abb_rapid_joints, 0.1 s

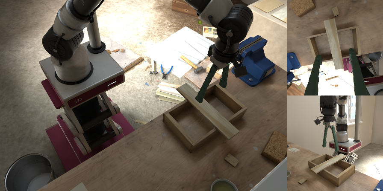R joints -40 33 -14 79 8 67 26, 534 303 164, 0 0 -100, -1 -100 0, 96. Torso joints 168. Camera 805 -168 761, -51 36 -78, 58 81 0
MoveAbsJ [-40.4,33.1,-14.1,79.5,7.8,67.3,26.1], vmax, fine, tool0;
g_MoveTo 96.0;
Set_torso [168.2];

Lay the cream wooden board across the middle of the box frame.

Stop;
